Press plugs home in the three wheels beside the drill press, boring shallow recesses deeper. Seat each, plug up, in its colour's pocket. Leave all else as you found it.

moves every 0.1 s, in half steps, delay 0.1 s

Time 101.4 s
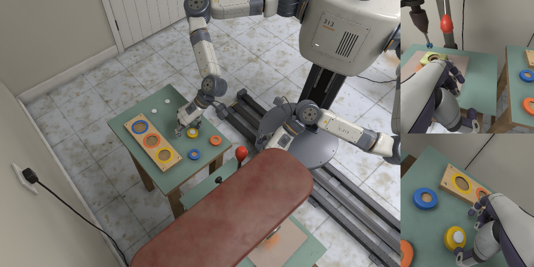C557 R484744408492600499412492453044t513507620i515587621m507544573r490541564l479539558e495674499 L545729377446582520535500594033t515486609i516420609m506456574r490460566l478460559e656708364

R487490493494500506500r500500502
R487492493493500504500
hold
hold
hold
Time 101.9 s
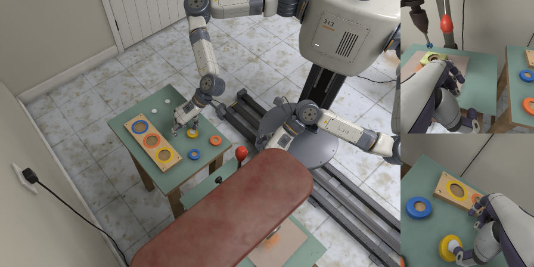C557 R481742407488599494412486454044t515507620i515587621m507544574r490541566l478539560e495674501 L545729377446582520535500594033t515486609i516420609m506456574r490460566l478460559e656708364

R492500490
R485502481
R487506484
R494510494
R500512500
R500518500t501500500
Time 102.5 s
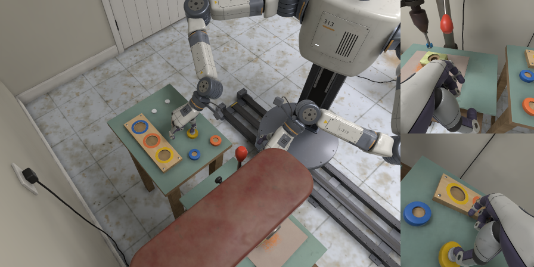C557 R479743404488599494412487454044t514506620i515587621m507544574r490541566l478539560e495675499 L545729377446582520535500594033t515486609i516420609m506456574r490460566l478460559e656708364

R500524500
R498528501t502499500
R498528501
hold
R497520504499500503500t504498501
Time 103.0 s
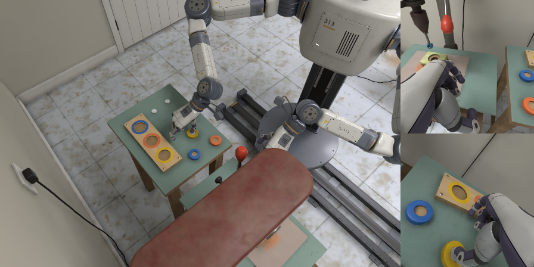C557 R479744404489599494412487454043t513507619i515587621m507544574r490541566l478539560e495676498 L545729377446582520535500594033t515486609i516420609m506456574r490460566l478460559e656708364

hold
Rt505497501
R498524501
R498530501
R499538503t505497501
R499544503t506497501
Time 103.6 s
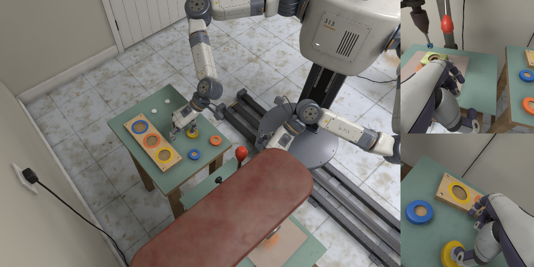C557 R479744404489599493413487453043t513507619i515587621m507544574r490541566l478539560e495676498 L545729377446582520535500594033t515486609i516420609m506456574r490460566l478460559e656708364

R497546504
Rt507496501
hold
Rt508496501
hold
R496538505t508496501
R495518507t508496501
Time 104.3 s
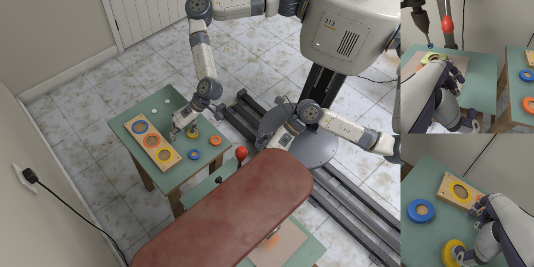C557 R479745404490599494413488453042t513509619i515587621m507544574r490541566l478539560e495676498 L545729377446582520535501594033t515486609i516420609m506456574r490460566l478460559e657708364

R493494508t504499499i500496494e499490510
R494478506t501509491i501488487
R496466509t498511488
R485476543498506501500t498510489i501490492
R468492578501514497500t499507495i501492498
